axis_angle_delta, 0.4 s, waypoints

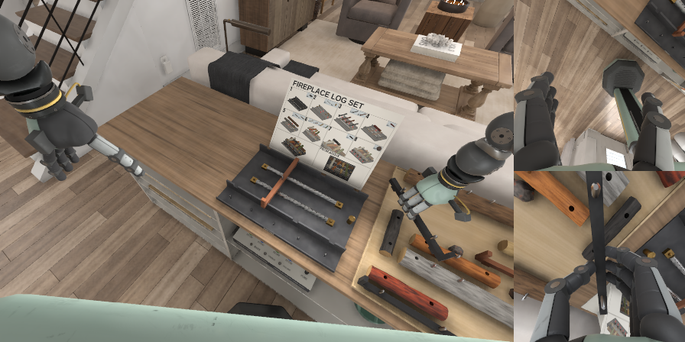R 479 -439 134, -1 5 -100, -28 96 5, 10, tips 0 -13 144, 23 15 146, 0 15 146, -23 14 146. L 376 342 383, 0 0 -100, 0 -100 0, 126, tips 0 76 145, 23 -74 147, 0 -74 147, -23 -74 147. Base. Camera 129 5 733, 60 5 -80, 8 -100 0

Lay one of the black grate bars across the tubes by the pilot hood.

right position: 1.6 9.7 -1.5; rotation: 0.05 0.02 -1.00 27.3; gripper: 0.0; thumb: 0.0 2.6 -1.5; index: 0.0 -1.7 -0.7; middle: 0.0 -1.8 -0.8; ring: 0.0 -1.7 -0.7
left position: 0.0 0.0 0.0; rotation: -1.00 -0.06 -0.01 0.1
base: 0.0 0.0 0.0
